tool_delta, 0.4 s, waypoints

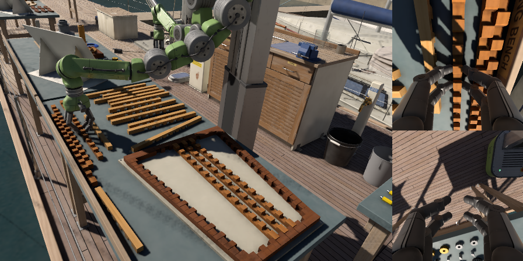R -207 548 1836, 0 100 0, 28 0 -96, 23, tips 18 -19 146, 18 19 146, -18 19 146, -18 -19 146. L -419 614 962, 0 100 0, -81 1 -58, 14, tips 18 14 147, 18 -15 147, -18 -15 147, -18 15 147. Base. Camera 633, 4 52 85, 100 -7 0

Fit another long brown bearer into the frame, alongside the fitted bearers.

R500501500500500500499t500500501i500500500m500500500r500501500 L500500485499501500487t500472484i500538476m500539475r500462476 B500500500
